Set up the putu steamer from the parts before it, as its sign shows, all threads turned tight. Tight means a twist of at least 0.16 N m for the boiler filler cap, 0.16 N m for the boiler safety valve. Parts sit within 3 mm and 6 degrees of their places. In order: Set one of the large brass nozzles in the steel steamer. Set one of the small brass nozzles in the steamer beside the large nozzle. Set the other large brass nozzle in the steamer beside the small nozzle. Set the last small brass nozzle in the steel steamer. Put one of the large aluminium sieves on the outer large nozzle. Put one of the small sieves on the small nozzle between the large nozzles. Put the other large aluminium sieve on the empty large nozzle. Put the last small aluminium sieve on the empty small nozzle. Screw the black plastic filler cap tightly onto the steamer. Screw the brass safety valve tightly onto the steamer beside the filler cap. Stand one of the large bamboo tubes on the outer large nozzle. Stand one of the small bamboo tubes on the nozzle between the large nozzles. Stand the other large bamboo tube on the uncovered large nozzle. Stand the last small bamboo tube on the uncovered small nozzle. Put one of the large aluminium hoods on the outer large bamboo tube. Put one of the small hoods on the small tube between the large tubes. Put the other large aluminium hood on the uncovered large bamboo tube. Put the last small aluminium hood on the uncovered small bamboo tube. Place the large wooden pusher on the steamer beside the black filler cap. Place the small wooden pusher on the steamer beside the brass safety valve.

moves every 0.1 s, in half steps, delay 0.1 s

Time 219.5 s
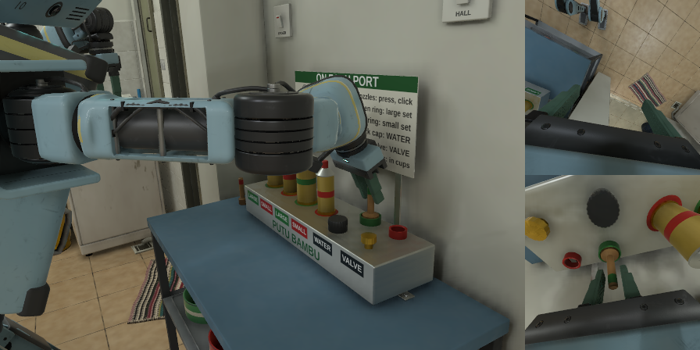C517 R552580455537591520454500589028e501523373 L387529550500600500434500575110e317501570

R500476500
R498448502e500476498
R494416504
R478396515
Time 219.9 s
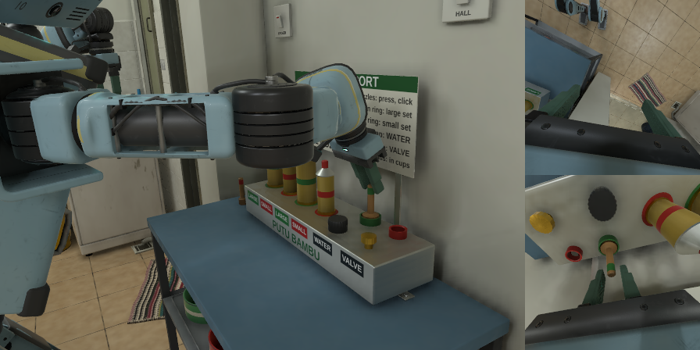C517 R551569455537591520454500589028e501519373 L387529550500600500434500575110e317502570

R455398533
R431422550
R412456564
R400488573500500500503e509484554
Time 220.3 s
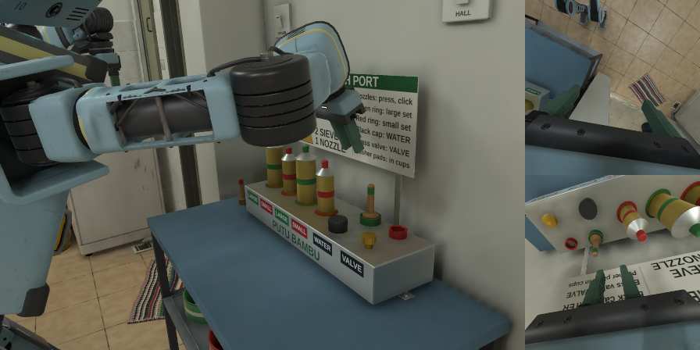C517 R537552465537591519454500589028e502513379 L387529550500600500434500575110e317501570

R396506577e510488562
R398514577e508492570
R400520579e506498580
R404516586e500494594
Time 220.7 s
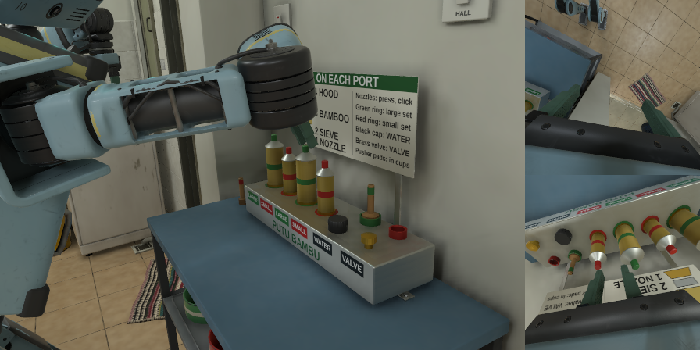C517 R515554481538591520454500589031e504511394 L387529550500600500434500575110e317501570

R406522588
R412516594
R416522596
R425520602
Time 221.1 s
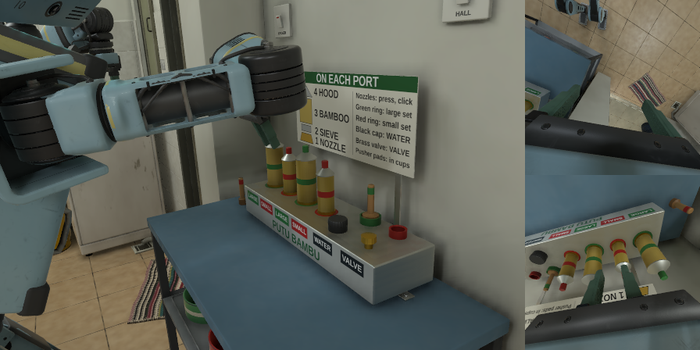C517 R498558498537591519454500589031e502511411 L387529550500600500434500575110e317501570

R431520608
R435522610
R439524612
R443534608
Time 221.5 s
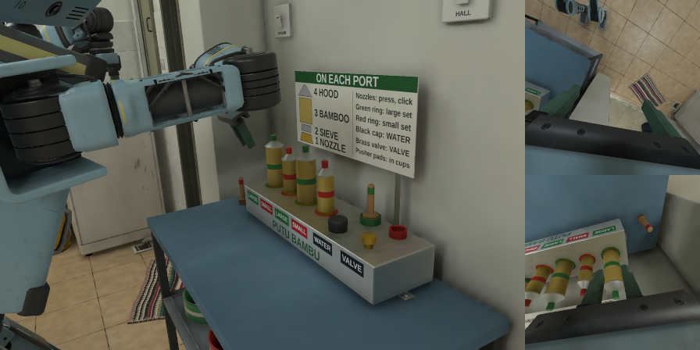C517 R482563525537591519454500589031e490514442 L387529550500600500434500575110e317501570

R449552601
R458574583
R473590557
R487586530502498498500
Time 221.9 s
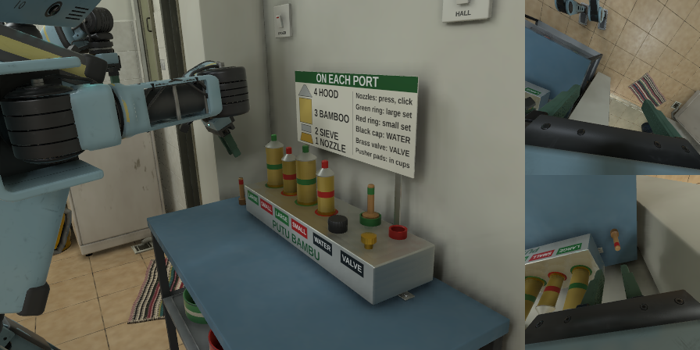C517 R472578542537591519454500589031e476522459 L387529550500600500434500575110e317501570

R498564512
R502536502
R502516500
hold
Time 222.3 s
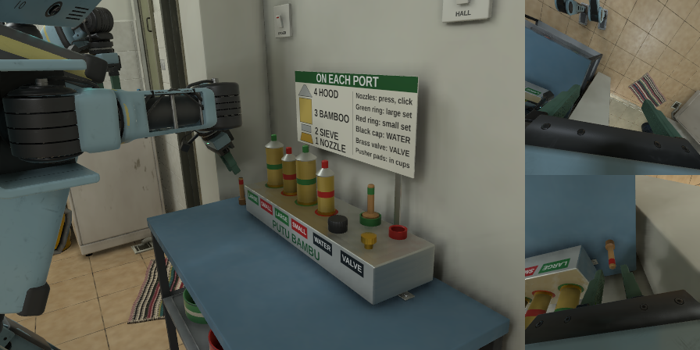C517 R471587544538591520454500589031e474527460 L387529550500600500434500575110e317501570

hold
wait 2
R506516502
R512532504
R516542506
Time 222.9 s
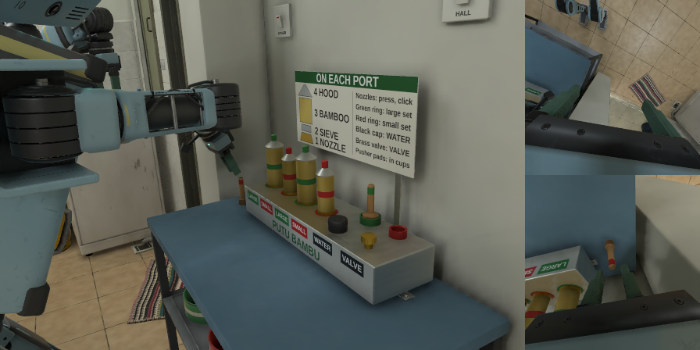C517 R472588544537591520454500589031e474527460 L387529550500600500434500575110e317501570

R516542508
R514536508
R512530506
R510520504
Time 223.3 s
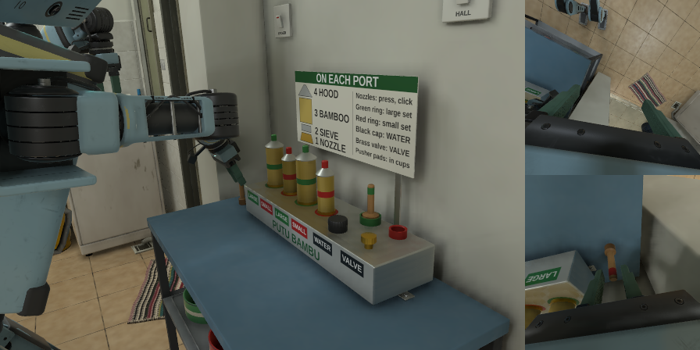C517 R475598546537591520454500589031e472533461 L387529550500600500434500575110e317501570

R506514504
hold
R500502500
hold
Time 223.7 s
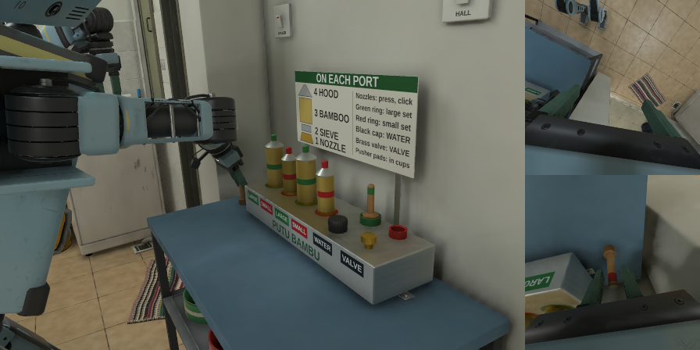C517 R477600546537591520454500589031e471534461 L387529550500600500434500575110e317501570

R500500500500500500469
R500500500
hold
hold
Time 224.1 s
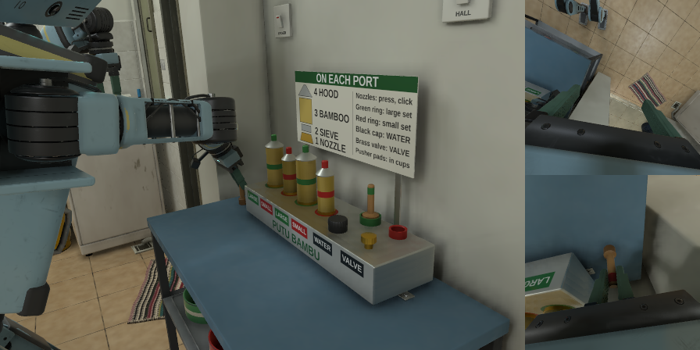C517 R477600546537591520453500589013e471534461 L387529550500600500434500575110e317501570

hold
hold
R500482500
R502458498
R506424488
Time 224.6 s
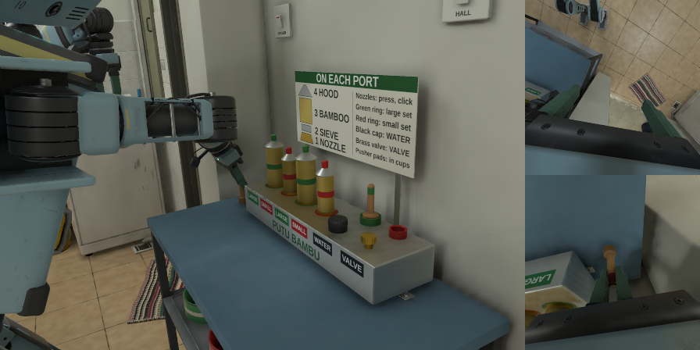C517 R477596546537591520453500588013e473532461 L387529550500600500434500575110e317501570

R509400474
R521392447
R530402423
R539422401
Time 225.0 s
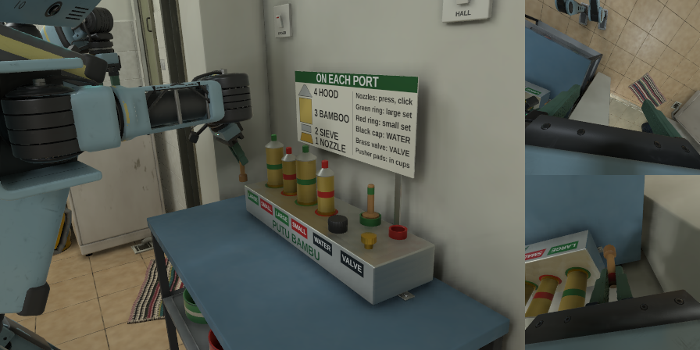C517 R481575536538590520453500588013e484519451 L387529550500600500434500575110e317501570

R543442387
R547458379
R551466377
R557470378498502502500
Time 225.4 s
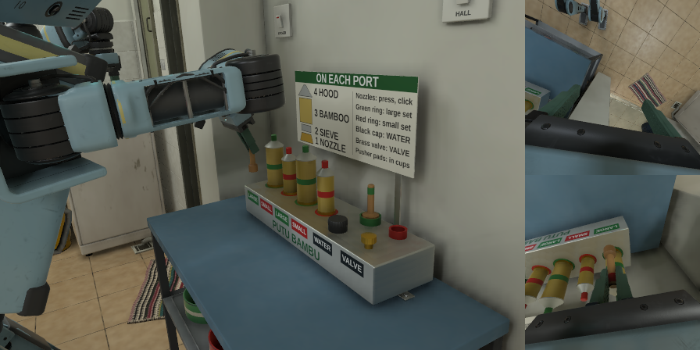C517 R491564511538590520453499588013e498513427 L387529550500600500434500575110e317501570

R561468380
R567468384
R573468388
R581468394
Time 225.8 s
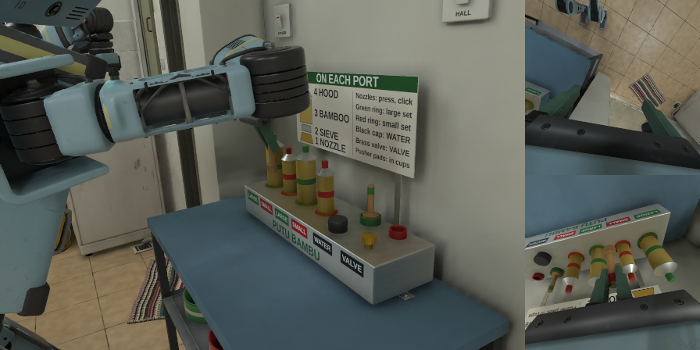C517 R503558489537591520454499589013e503511407 L387529550500600500434500575110e317501570

R583470398
R589470402
R594470406
R596472408e480496416
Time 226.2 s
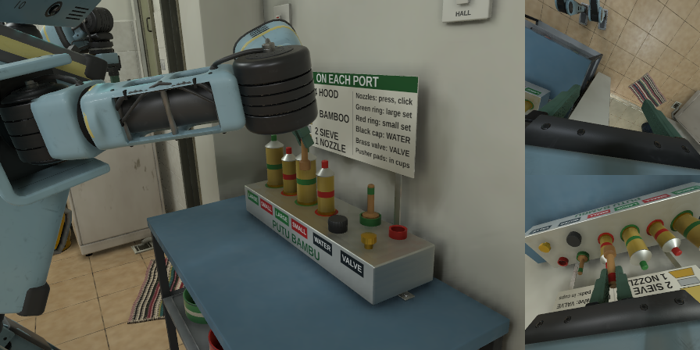C517 R524550465537591520454500589013e502512378 L387529550500600500434500575110e317501570

R596478410
R592504414
R584538422
R563574444
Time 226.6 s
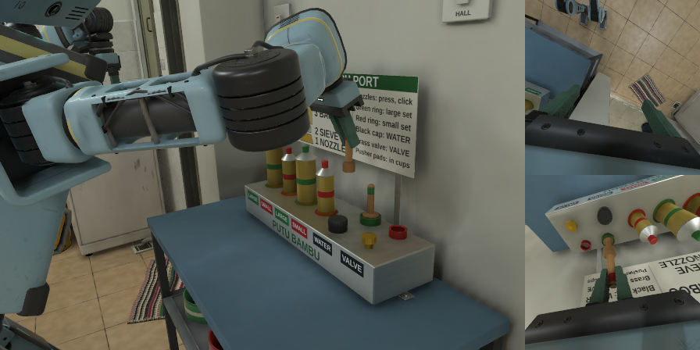C517 R544551447537591520454499589013e497514364 L387529550500600500434500575110e317501570

R537594467
R516582486
R504554494
R498526500
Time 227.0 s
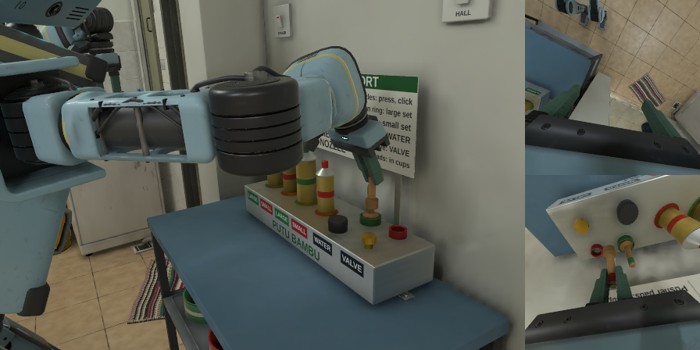C517 R549566442537591520454500589013e496518361 L387529550500600500434500575110e317501570

hold
hold
hold
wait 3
R522504491
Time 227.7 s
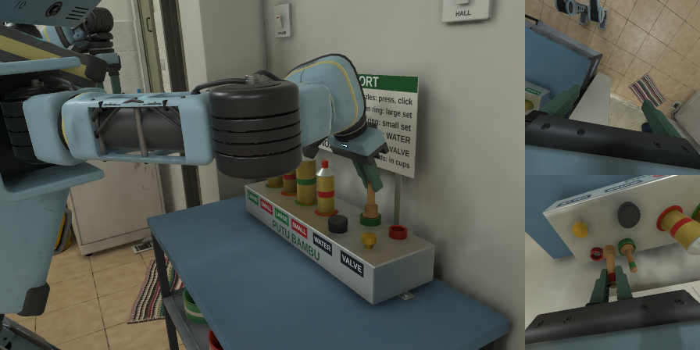C517 R549569442537591520454500589013e496519361 L387529550500600500434500575110e317501570

R542508483
R549514479
R546518481
R532518485
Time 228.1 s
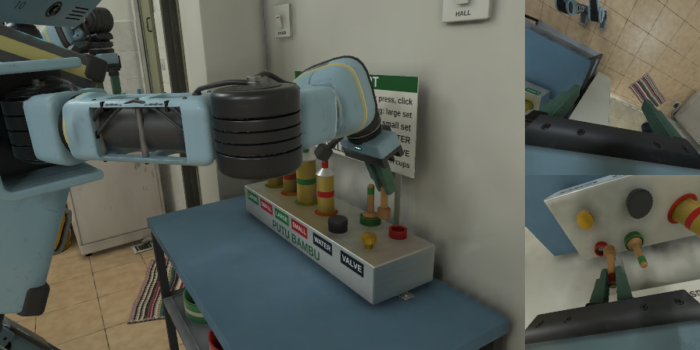C517 R557571439537591520454500589013e497520362 L387529550500600500434500575110e317501570

R518516492
R508516496e500496500
R502516498
R500512500
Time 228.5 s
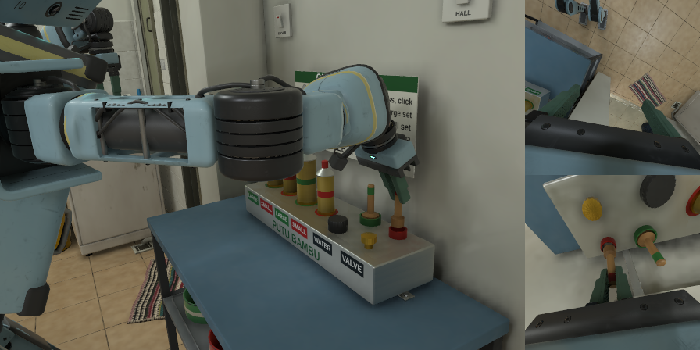C517 R561575437537591520454500589013e497520362 L387530550500600500434500575110e317501570

R500514500
R500516500
R500516500
R500512500
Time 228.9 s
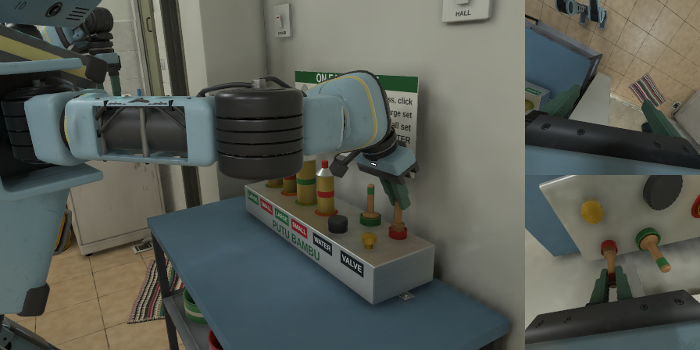C517 R561578437537591520454500589013e497521362 L387529550500600500434500575110e317501570

R500508500
hold
hold
R500502500498500500515
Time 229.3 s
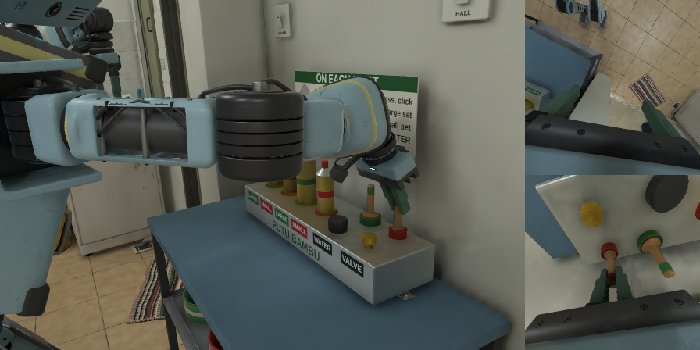C517 R561579437537591520454500589013e497521363 L387529550500600500434500575110e317501570

hold
hold
hold
R500496500
